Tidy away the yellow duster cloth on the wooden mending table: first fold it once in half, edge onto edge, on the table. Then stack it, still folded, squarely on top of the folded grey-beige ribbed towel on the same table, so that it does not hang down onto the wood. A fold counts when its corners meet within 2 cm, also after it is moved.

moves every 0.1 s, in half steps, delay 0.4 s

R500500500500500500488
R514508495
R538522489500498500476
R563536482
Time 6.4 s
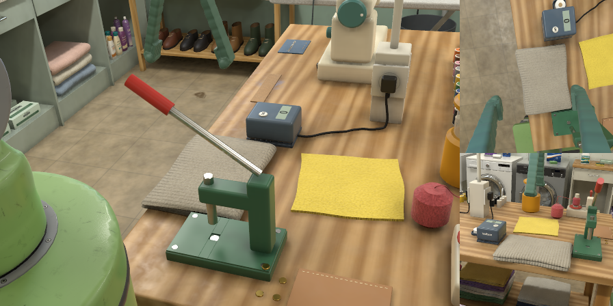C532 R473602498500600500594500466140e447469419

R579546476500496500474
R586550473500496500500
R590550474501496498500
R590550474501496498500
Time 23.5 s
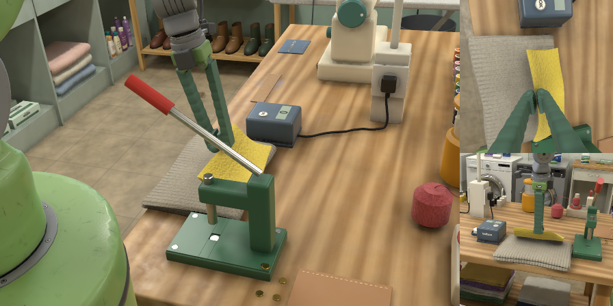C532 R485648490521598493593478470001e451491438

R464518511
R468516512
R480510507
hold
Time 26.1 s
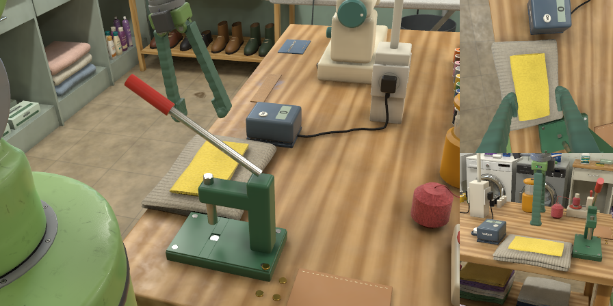C532 R478628492519598494593480470084e445479430

hold
R500500500
hold
hold
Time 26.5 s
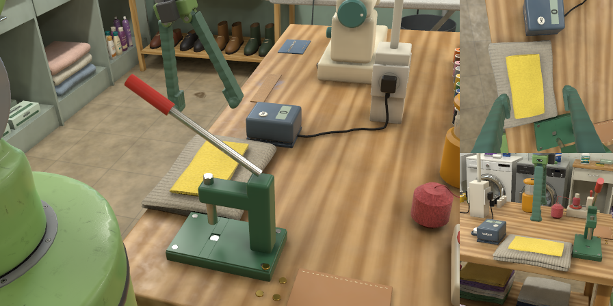C532 R480624491520598493593479470110e445478429

hold
hold
hold
hold
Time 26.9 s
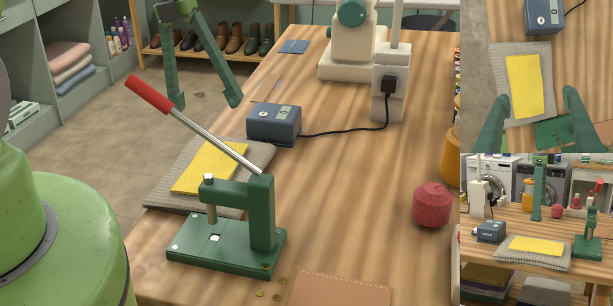C532 R480624491520598493593479470110e445478429

hold
hold
hold
hold
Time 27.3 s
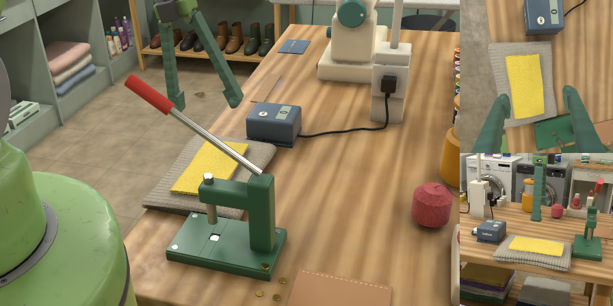C532 R480624491520598493593479470110e445478429

done
